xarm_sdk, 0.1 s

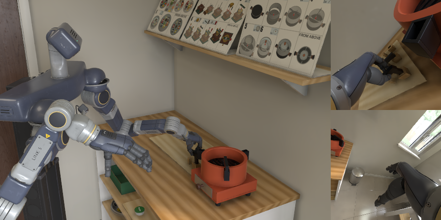R 395 -375 427, 22 10 -97, 95 18 24, 96, tips 15 -12 123, 21 106 124, 4 106 125, -13 107 122, -28 104 102. L 504 376 96, -3 26 -96, -78 -61 -14, 8, tips 16 -35 125, 24 -57 126, 7 -57 126, -10 -41 57, -22 -41 52. Base. Camera 658 -1204 929, -17 92 -36, 98 18 -1
right.set_servo_cartesian([394.8, -374.9, 426.9, 166.2, -3.2, 101.7])
right.set_gripper_position(850)
right.move_thumb(14.9, -12.1, 123.1)
right.move_index(21.1, 105.7, 124.2)
right.move_middle(3.9, 106.3, 125.3)
right.move_ring(-12.5, 106.7, 121.6)
right.move_little(-28.1, 104.4, 102.2)
left.set_servo_cartesian([504.4, 375.7, 96.4, -171.7, 13.0, -50.2])
left.set_gripper_position(66)
left.move_thumb(15.5, -34.6, 124.8)
left.move_index(23.7, -57.2, 125.6)
left.move_middle(6.6, -56.9, 126.1)
left.move_ring(-9.7, -41.5, 56.9)
left.move_little(-21.7, -41.4, 51.5)
base.move(0.0, 0.0, 0.0)

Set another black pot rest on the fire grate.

right.set_servo_cartesian([394.7, -375.1, 426.9, 166.2, -3.2, 101.7])
left.set_servo_cartesian([505.0, 374.0, 120.9, -171.8, 13.0, -52.2])
left.set_gripper_position(0)
left.move_thumb(16.3, -47.0, 121.0)
left.move_index(22.7, -51.8, 123.8)
left.move_middle(5.5, -50.3, 123.0)
left.move_ring(-10.5, -42.2, 56.2)
left.move_little(-21.6, -42.1, 50.8)
base.move(-0.1, -0.1, 0.0)
